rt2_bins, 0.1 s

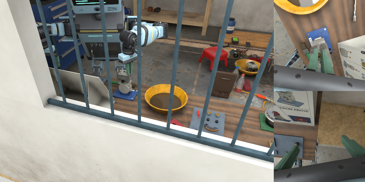R 495 -284 167, -1 -1 -100, 0 -100 1, 110. L 599 217 177, 1 0 -100, 62 -78 1, 9. Base. Camera 1686 266 846, -80 0 -60, 0 100 -1

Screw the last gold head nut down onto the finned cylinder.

0 128 128 128 128 128 128 0 128 127 128 128 129 96 255 128 128 128
